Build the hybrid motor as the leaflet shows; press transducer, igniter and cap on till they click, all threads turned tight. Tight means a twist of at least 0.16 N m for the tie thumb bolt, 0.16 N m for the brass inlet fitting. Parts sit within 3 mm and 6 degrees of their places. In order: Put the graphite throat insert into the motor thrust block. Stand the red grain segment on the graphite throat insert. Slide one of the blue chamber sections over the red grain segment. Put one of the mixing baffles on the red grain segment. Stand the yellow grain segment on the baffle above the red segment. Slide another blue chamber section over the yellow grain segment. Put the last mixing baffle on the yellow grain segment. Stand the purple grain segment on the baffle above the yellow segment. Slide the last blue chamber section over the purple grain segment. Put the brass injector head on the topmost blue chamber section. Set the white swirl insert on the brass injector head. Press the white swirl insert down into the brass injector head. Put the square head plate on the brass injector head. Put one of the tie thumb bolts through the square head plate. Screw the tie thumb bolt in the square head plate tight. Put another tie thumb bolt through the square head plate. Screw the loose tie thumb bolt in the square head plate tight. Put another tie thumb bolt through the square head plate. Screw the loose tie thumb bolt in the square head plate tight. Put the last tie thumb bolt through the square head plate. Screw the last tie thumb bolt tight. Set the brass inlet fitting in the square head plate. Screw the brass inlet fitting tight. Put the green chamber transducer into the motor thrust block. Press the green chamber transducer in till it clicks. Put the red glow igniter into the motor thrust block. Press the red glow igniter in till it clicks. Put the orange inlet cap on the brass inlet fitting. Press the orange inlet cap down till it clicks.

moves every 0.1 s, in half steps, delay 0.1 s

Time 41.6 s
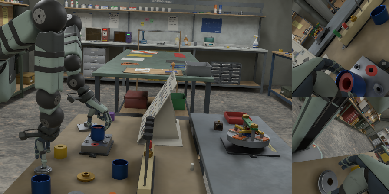C512 R416617518499600501455499589074t512496605i520583605m506582606r492534556e432501488 L454606579498600499400498507048t513494605i521434605m505433605r491464547e417507627

L496498502
hold
hold
Lt500481498i499509499m500509499
L496500502t502467493i498515497m500515496
L496502502t503458487i498520495m500520494
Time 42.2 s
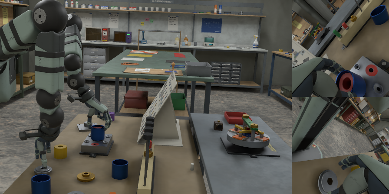C512 R416617518499600501455499589074t512496605i520583605m506582606r492534556e432500488 L454605579498600499400498507047t513493605i521434605m505433606r491464547e417507627

L498504503t503458487i498521495
L499506502502500501500t503457486i498523495m500522493
L499510502
L497512500
L496514502
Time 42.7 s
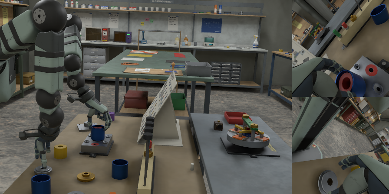C512 R416617518499600501455499589074t512496605i520583605m506582606r492534556e432500488 L454606579498600499400498506046t512492605i522435605m505434605r491464547e418508626

L495518503
L495518503
L495518503502500501500
L495518503
Lt506457486
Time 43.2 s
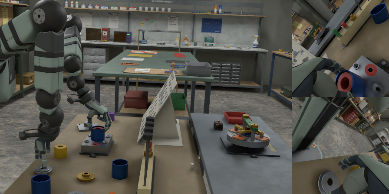C512 R416617518499600501455499589074t512496605i520583605m506582606r492534556e432501488 L454607579499600500400499506046t511493604i522435605m506434605r491464547e418508626

L495518503
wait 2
R502510501t500502500i500497500m500497500 L493512502t502476497i498511498m499511497
R503520500t500504500i500495500m500496500 L493508502t499500500i500500501m500500501
R502528501 Lt500501500i500499500m500499500
R499528502t500503500i500496500m500496500 L495506503
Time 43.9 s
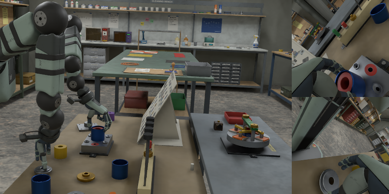C512 R417618518499600501455499589072t512497605i520581606m506581606r492534556e434503488 L454607579499600500400499506046t512493604i522435605m505434605r491464547e418508625

R499522502t500503500i500496500m500495500 Lt500500499i500500499
R497514500i500496500 L494494501t500501500i500499500m500499500
R496506502t500503500i500496500m500495500 L494476501t500504500i500495500m500496500
Ri500496500m500495500 L496452502t500505500i499491500m500491500r500501504
Rt500502500i500496500m500495500 L498424503t501505500i498490500m500489500r500502505
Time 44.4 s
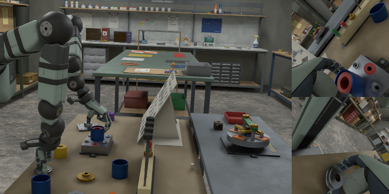C512 R417624518499600501455499589059t513502605i520574605m505574606r492534556e436508487 L454606579497600500400497506053t512497604i522432605m506431605r491464547e418507625

Rt500502500i500495500m500495500 L498410512t501504500i498491500m500490500r500502506
Ri500495500m500499500 L496418538m500495500r500501504
Rt500498500i500495500 L495434567t500501500m500499500r500500503e455466576
Rt500502500i500499500m500498499 L493454589e454484594
Rt500509500i499497500m500494499r500500498 L493472599500500497500
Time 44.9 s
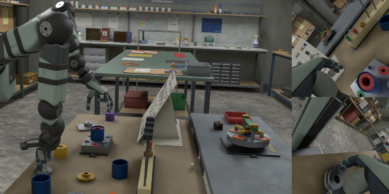C512 R417624517499600501455499589054t513502605i520569606m505570606r492534556e436508487 L453586586498600500400498506070t513502604i520420605m506419605r491466554e407494636

Rt501517499i499495499m500492498 L493486602r500500501
Ri499494499r500500497 L493494602
Rt501516499i499492499m500491498 L493504599
Rm500490498r500500498 L493516596
Rr500500498 L494528585
